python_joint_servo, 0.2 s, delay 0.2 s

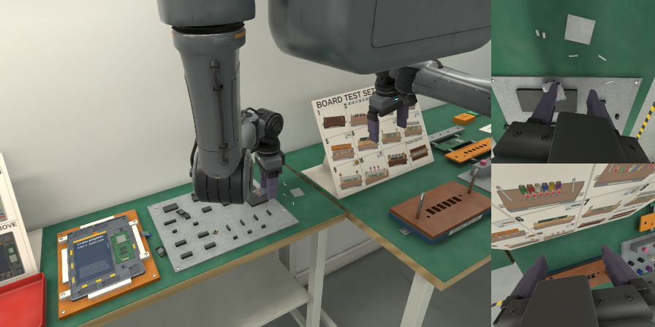R joints -35 10 7 135 3 -100 -1, 239 -350 175, 1 -21 -98, -4 -98 21, 94. L joints 3 1 -34 85 -43 -87 -23, 337 -1 39, 0 0 -100, -98 18 0, 52. Torso joints 597. Base. Camera -362 405 587, 78 -38 -49, -46 -89 -6
right.servo_j([-0.604, 0.172, 0.130, 2.350, 0.047, -1.750, -0.016])
right.gripper.move(0.094)
left.servo_j([0.061, 0.010, -0.601, 1.478, -0.743, -1.511, -0.409])
left.gripper.move(0.052)
torso.move(0.597)
base.move(0.000, 0.000, 0.000)

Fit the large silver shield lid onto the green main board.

right.servo_j([-0.605, 0.171, 0.129, 2.351, 0.047, -1.749, -0.016])
left.servo_j([0.186, -0.100, -0.813, 1.277, -0.620, -1.454, -0.338])
